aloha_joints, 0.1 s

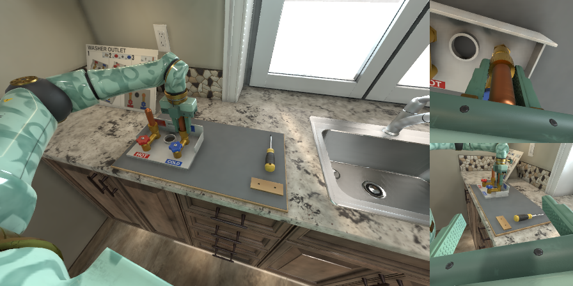R joints 3 40 40 125 -83 100 -90, 340 -293 266, 30 95 -7, 91 -27 31, 110. L joints 96 51 -89 88 -126 109 10, 528 316 96, 1 0 -100, 15 -99 0, 33. Torso joints 343. Base. Camera 140 31 470, 67 27 -69, 38 -93 0
[1.669, 0.895, -1.558, 1.541, -2.193, 1.899, 0.183, 0.30, 0.057, 0.698, 0.696, 2.176, -1.443, 1.752, -1.576, 1.00, 0.343, 0.000, 0.000, 0.000]

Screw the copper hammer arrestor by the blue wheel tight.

[1.715, 0.888, -1.626, 1.538, -2.151, 1.859, -0.296, 0.00, 0.057, 0.699, 0.695, 2.173, -1.443, 1.753, -1.578, 1.00, 0.343, 0.000, 0.000, 0.000]
